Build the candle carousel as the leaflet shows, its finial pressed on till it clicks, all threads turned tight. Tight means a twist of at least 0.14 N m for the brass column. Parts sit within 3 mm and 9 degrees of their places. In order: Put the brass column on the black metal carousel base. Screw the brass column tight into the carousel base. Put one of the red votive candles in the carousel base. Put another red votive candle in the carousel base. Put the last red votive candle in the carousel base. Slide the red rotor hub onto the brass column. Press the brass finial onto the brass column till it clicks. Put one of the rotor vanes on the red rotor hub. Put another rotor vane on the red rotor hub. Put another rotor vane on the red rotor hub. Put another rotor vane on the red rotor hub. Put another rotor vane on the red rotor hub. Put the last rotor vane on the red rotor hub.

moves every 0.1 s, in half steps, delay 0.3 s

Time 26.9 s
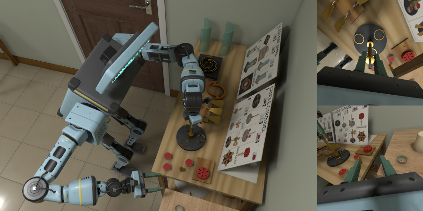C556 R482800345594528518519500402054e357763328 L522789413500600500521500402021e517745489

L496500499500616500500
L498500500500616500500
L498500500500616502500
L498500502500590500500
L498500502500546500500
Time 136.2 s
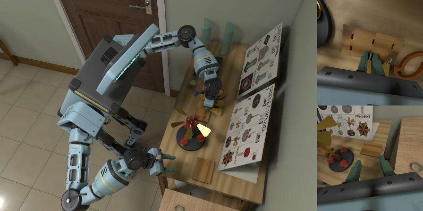C556 R499791362579560510513500401049e392784322 L547820455495600501531501595014e522745523

L500500500
hold
L498500500500498498500
L498496500498498491500
L498490502495500485500e492474517
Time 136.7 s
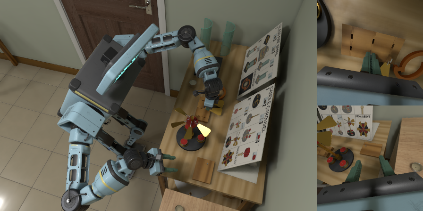C556 R499791362579560510513500401049e392784322 L548820455495600501532501595002e522745523

L498476502e493476515
L500468500499500496500e494480509
L500478500
hold
L500500500
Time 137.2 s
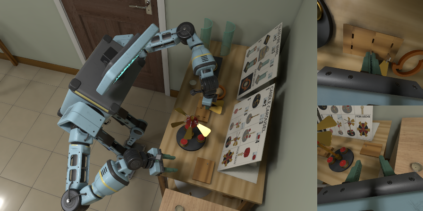C556 R499791362579560510513500401049e392784322 L547815455503600499532500595002e521741526

hold
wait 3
L500500502
hold
hold
hold
